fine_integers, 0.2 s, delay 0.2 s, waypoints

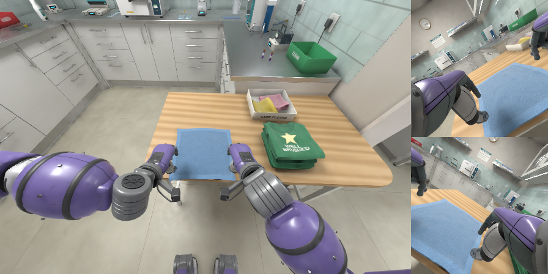R 402 -90 871, 32 9 -94, 95 4 32, 22, tips 15 21 124, 15 73 125, 7 44 74, -10 40 66. L 400 109 871, 31 -10 -94, -95 5 -32, 22, tips 15 -21 124, 15 -73 125, 7 -44 74, -10 -40 66. Base. Head 0 52. Camera 161 0 1310, 62 0 -78, 0 -100 0
40205,-8962,87067,20180,21352,4265,2201,1475,2133,12429,1513,7268,12517,657,4400,7447,-976,4028,6615,39995,10867,87086,-20179,21490,-4411,2209,1467,-2117,12420,1497,-7265,12505,659,-4388,7427,-982,-3991,6617,0,0,0,-17,9018

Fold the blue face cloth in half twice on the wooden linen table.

44510,-8811,88076,21375,22074,2099,2718,1468,1750,12428,1520,7629,12517,653,4396,7452,-976,4028,6624,44344,10311,88118,-21626,21824,-2098,2720,1461,-1751,12419,1497,-7565,12505,655,-4384,7432,-983,-3983,6616,-39,45,0,-13,9017
